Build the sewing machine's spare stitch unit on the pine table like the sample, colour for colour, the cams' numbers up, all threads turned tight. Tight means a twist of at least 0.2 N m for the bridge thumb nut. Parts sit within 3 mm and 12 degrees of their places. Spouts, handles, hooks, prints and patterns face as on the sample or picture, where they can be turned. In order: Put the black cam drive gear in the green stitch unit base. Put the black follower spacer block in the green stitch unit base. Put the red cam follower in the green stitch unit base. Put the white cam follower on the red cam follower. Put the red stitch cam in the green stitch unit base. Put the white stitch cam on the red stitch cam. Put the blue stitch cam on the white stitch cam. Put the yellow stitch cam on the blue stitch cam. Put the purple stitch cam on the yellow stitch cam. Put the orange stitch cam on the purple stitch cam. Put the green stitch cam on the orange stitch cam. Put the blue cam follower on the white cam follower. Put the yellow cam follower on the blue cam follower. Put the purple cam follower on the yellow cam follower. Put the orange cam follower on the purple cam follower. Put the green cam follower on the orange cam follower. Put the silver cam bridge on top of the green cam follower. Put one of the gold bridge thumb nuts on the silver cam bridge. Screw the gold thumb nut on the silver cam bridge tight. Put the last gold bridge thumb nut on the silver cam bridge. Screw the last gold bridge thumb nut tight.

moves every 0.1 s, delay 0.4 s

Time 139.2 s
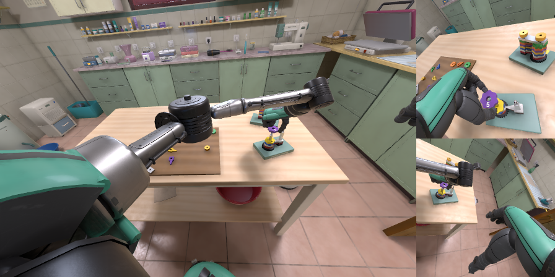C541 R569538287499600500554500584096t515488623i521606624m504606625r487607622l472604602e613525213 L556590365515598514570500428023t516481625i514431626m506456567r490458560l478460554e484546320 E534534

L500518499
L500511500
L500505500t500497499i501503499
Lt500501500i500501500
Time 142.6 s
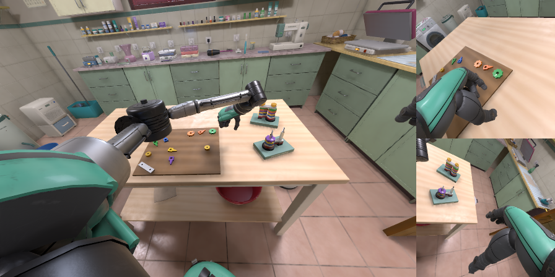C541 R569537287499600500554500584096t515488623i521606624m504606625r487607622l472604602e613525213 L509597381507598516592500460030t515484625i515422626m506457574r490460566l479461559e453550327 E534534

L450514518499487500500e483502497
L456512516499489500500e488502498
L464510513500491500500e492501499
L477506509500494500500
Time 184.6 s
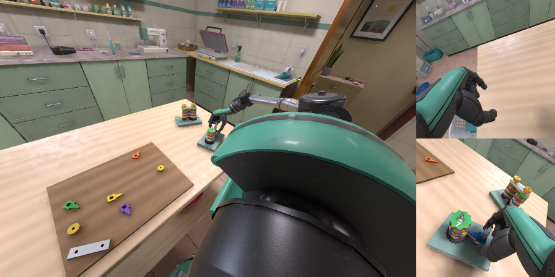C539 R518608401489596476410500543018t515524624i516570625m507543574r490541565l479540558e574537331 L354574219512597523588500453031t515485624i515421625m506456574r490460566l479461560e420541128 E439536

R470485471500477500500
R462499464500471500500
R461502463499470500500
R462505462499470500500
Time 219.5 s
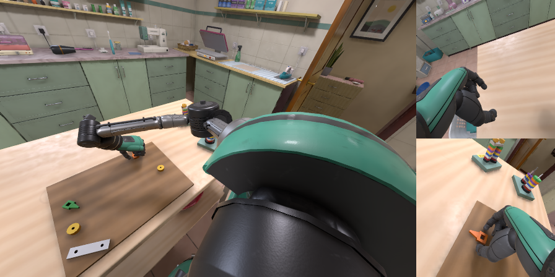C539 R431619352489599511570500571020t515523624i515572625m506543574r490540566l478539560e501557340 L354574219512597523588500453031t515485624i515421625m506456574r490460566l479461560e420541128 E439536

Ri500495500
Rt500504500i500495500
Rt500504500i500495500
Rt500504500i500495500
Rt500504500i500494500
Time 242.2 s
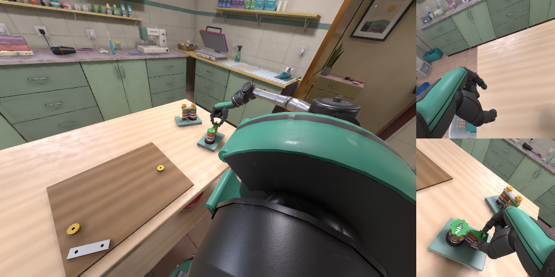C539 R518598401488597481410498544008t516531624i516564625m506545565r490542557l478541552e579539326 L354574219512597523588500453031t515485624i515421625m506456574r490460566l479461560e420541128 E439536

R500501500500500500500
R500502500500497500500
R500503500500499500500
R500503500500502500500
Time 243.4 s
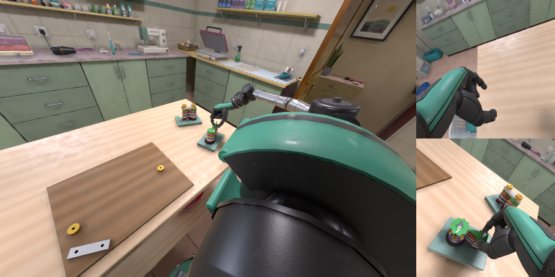C539 R518600401488597481411498545008t516531624i516564625m506545565r490542557l478541552e579539326 L354574219512597523588500453031t515485624i515421625m506456574r490460566l479461560e420541128 E439536

Rt500498500i500502500
R500500500t500498500i500503500
Rt500498500i500503500
Rt500496500i500501500m500500501r500500501l500500501
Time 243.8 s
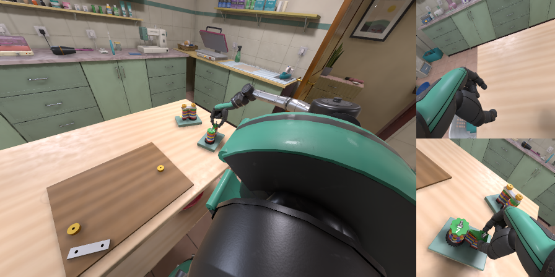C539 R518600401488597481411498545010t515530624i515565625m506545565r490542557l478541552e579539326 L354574219512597523588500453031t515485624i515421625m506456574r490460566l479461560e420541128 E439536

Ri500501500m500499505r500498503
Rt500497500m500499507r500499506l501497503
Ri500501500m500500503l501498504
Rm500500502r500500504l500499503
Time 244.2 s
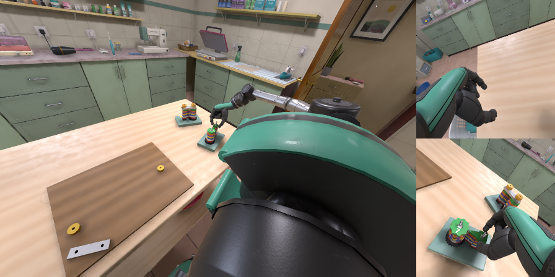C539 R518600401488597481411498545014t515528624i515568625m506545565r490542557l478541552e579539326 L354574219512597523588500453031t515485624i515421625m506456574r490460566l479461560e420541128 E439536

Rm500500502l500500502
Ri500501500m500499503r500500502l500500502
R500492500m500500502r500500502
R500478500m500500502l501500502
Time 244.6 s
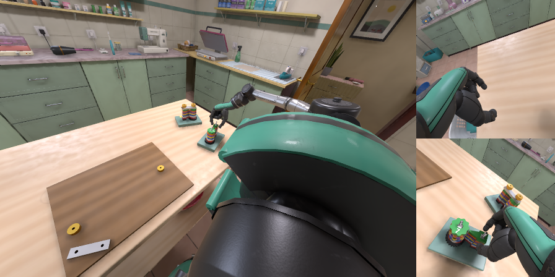C539 R518600401488597481411498545017t515525624i515569625m507544570r490541563l479539556e579539326 L354574219512597523588500453031t515485624i515421625m506456574r490460566l479461560e420541128 E439536

R494472490501495500500t500498500i500501500
R482475474501486499500
R471485460502479499500l500500501
R465495452502475499500
R464503448502472499500
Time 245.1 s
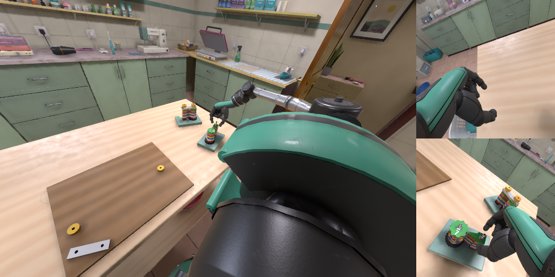C539 R518595401488597481411498545017t515524624i515570625m507543573r490540566l479539558e579538326 L354574219512597523588500453031t515485624i515421625m506456574r490460566l479461560e420541128 E439536

R463508447502472500500
R462510446502472500500
R462511446502472500500e492504509
R463511447502472501500
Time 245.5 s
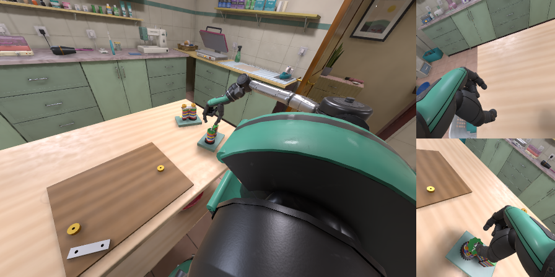C539 R508589386495598482402498519020t515523624i516571625m507543574r490540566l479539560e581537324 L354574219512597523588500453031t515485624i515421625m506456574r490460566l479461560e420541128 E439536

R463511447502472501500
R463512447502472501500
R463511447502472501500
R464511447502473502500
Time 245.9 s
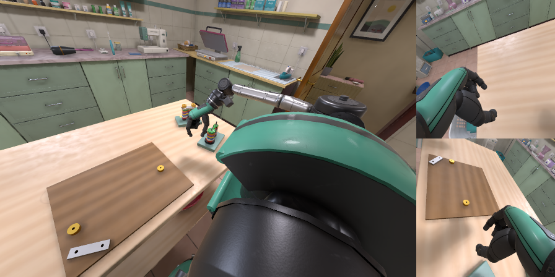C539 R493593363503599485402499478020t515523624i516571625m507543574r490540566l479539560e579538326 L354574219512597523588500453031t515485624i515421625m506456574r490460566l479461560e420541128 E439536

R464511447502473502500
R464511447501473502500
R464510447501473502500
R464510448501473503500
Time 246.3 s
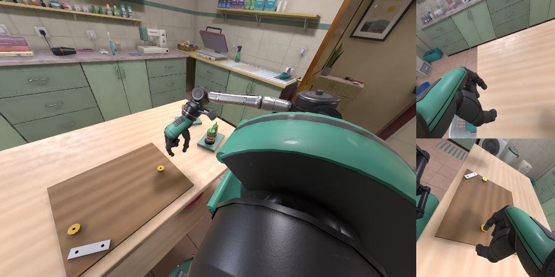C539 R477598340507599491420500440020t515523624i516571625m507543574r490540566l479539560e569538334 L354575219512597523588500453031t515485624i515421625m506456574r490460566l479461560e420541128 E439536

R464510448501472503500e436506514
R465511448501473503500e431505508
R465511448501473503500e429505501
R465510448501473503500e429507494
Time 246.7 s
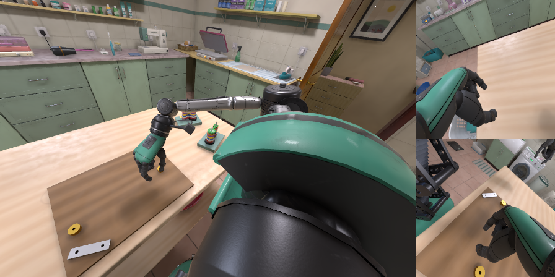C539 R462603317507600496450500413020t515523624i516571625m507543574r490540566l479539560e550539344 L354575219512597523588500453031t515485624i515421625m506456574r490460566l479461560e420541128 E439536

R466509449500474503500e431509486
R470509455499477503500e441509482
R476507464499481503500e453507481
R485505476500488502500
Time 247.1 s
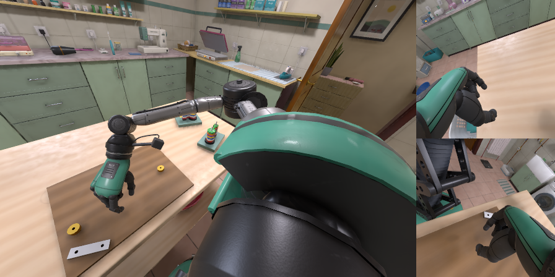C539 R447608295504600500489500401020t515523624i516571625m507543574r490540566l479539560e521541347 L354574219512597523588500453031t515485624i515421625m506456574r490460566l479461560e420541128 E439536

R493501489500495501500
hold
hold
hold
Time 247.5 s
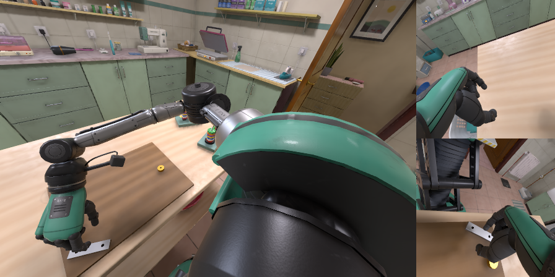C539 R435612275501600500524499403020t515523624i516571625m507543574r490540566l479539560e495545340 L354574219512597523588500453031t515485624i515421625m506456574r490460566l479461560e420541128 E439536

hold
R505506497
R509512495
R508514496
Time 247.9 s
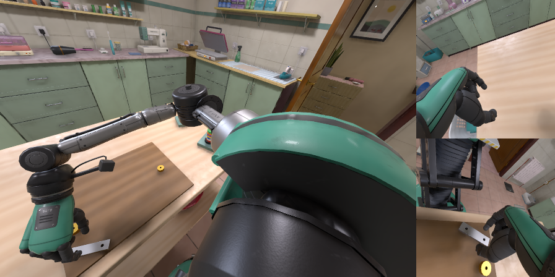C539 R433612272500600500528500404020t515523624i516571625m507543574r490540566l479539560e491545338 L354574219512597523588500453031t515485624i515421625m506456574r490460566l479461560e420541128 E439536

R504514498
R501510499
R500506500
hold
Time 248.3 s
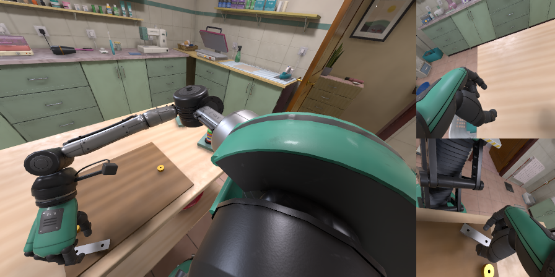C539 R435614271500600500528500404020t515523624i516571625m507543574r490540566l479539560e492546338 L354574219512597523588500453031t515485624i515421625m506456574r490460566l479461560e420541128 E439536

hold
Rt500502500
Rt500505500i499497500
hold
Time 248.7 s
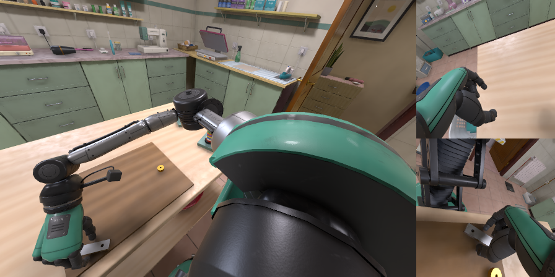C539 R436619271500600500528500404020t515523624i516571625m507543574r490540566l479539560e492549338 L354574219512597523588500453031t515485624i515421625m506456574r490460566l479461560e420541128 E439536

Rt500504500
Rt500504500i500497500
Ri500496500
Rt500504500
Rt500504500i500496500
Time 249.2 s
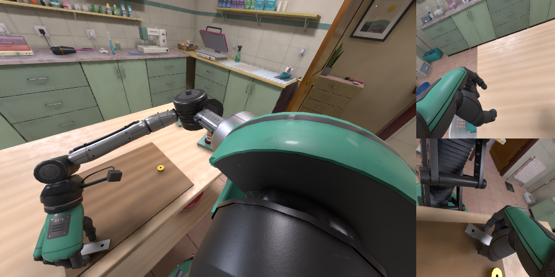C539 R436619271500600500528500404016t515526624i515569625m507543574r490540566l479539560e492549338 L354574219512597523588500453031t515485624i515421625m506456574r490460566l479461560e420541128 E439536

Ri501496500
Rt500499500
R500501500t500502499
Rt501507498i501494498m500500498r500500497l500500498
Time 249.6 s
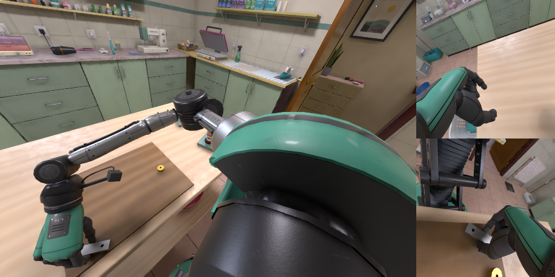C539 R436619271500600500528500404010t515530624i515566625m507543574r490540566l479539560e492549338 L354574219512597523588500453031t515485624i515421625m506456574r490460566l479461560e420541128 E439536

Rt501508498m500500497l501500497
Rm500500497r500500497
Ri500494499m500500497r500500497l501501497
Rm500500497r500500497
Rm500500497r500500497l500500498
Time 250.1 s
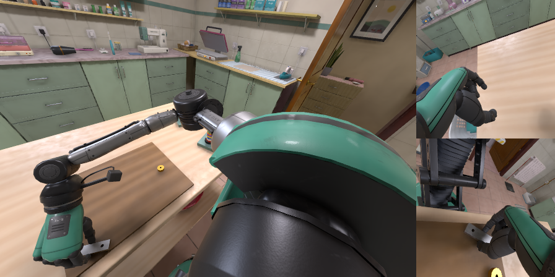C539 R436619271500600499528499404008t515531624i515565625m507543574r490540566l479539559e492549338 L354574219512597523588500453031t515485624i515421625m506456574r490460566l479461560e420541128 E439536

R500498500m500500497r500500497l500500498
R501488502500501500500
R505476507500504500500m500500497r499501498l500501498e512486508
R515475522500512500500e532484516
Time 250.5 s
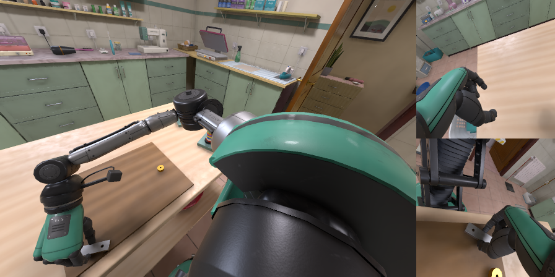C539 R436619271500600499528499404008t515532624i515565625m507543569r490540561l479540555e492549338 L354574219512597523588500453031t515485624i515421625m506456574r490460566l479461560e420541128 E439536

R525481536500520500500e554486521
R532486546500524500500i501494498m500501499r500502499l500501499e568489519
R534487549500526500500
R534487549500527500500
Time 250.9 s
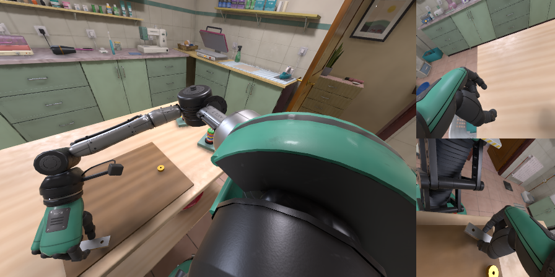C539 R437613273500600500523500403008t515532624i515565625m507543566r490541558l479540553e495546340 L354574219512597523588500453031t515485624i515421625m506456574r490460566l479461560e420541128 E439536

R533487549500527500500
R533487550500527499500
R534488550500527499500
R534488550500527499500
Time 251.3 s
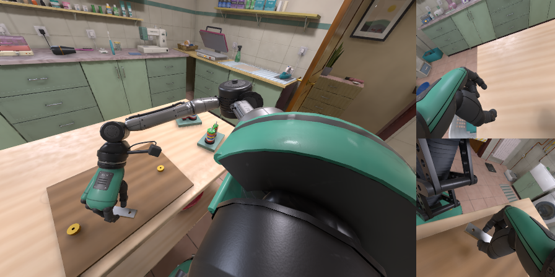C539 R450607293500600500487500401008t515532624i515565625m507544564r490542557l478541552e522541347 L354574219512597523588500453031t515485624i515421625m506456574r490460566l479461560e420541128 E439536

R534488549500526499500
R533487550500527500500e548499471
R533487550500527500500e539502471
R533487549500527499500e533503472
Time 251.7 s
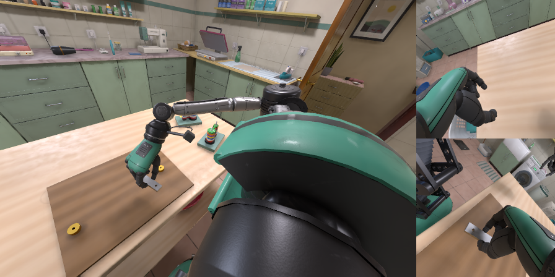C539 R464601315499600500449500414008t515532624i515565625m507544564r490543557l478541552e553539343 L354574219512597523588500453031t515485624i515421625m506456574r490460566l479461560e420541128 E439536

R534488549500526499500
R534488550501526500500
R533487550501527500500
R533487549500527499500
